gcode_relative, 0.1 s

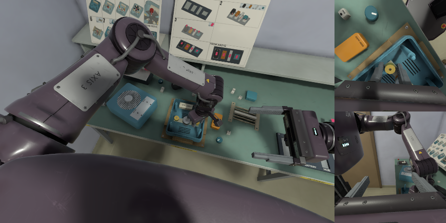R 310 -168 362, -4 98 -21, 100 5 4, 110. L 463 -53 46, 0 0 -100, -70 71 0, 34. Base. Camera 120 13 703, 49 12 -86, 24 -97 0

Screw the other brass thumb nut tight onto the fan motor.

T2 G91 G1 X0.0 Y0.1 Z0.0 A-0.4 B0.0 C12.4 S34.3
